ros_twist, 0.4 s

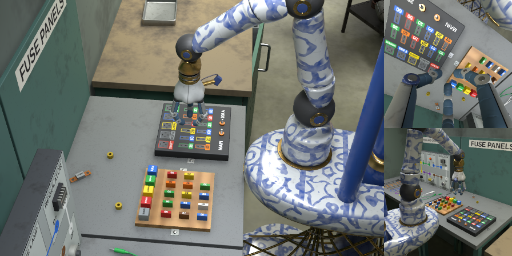R 408 3 175, 0 -1 -100, -11 99 -1, 27, tips 0 -21 146, 18 11 147, -19 11 146. Base. Camera 181 1155 1212, 14 -72 -68, -98 -20 1

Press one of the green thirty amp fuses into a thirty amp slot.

twist: {linear: {x: -0.115, y: 0.189, z: -0.087}, angular: {x: -0.01, y: 0.02, z: 0.02}}
gripper: {position: 0.027}
thumb: {thumb_x: 0.000, thumb_y: 0.000, thumb_z: 0.000}
index: {index_x: 0.000, index_y: 0.000, index_z: 0.000}
middle: {middle_x: 0.000, middle_y: 0.000, middle_z: 0.000}
cmd_vel: {linear: {x: 0.000, y: 0.000}, angular: {z: 0.000}}
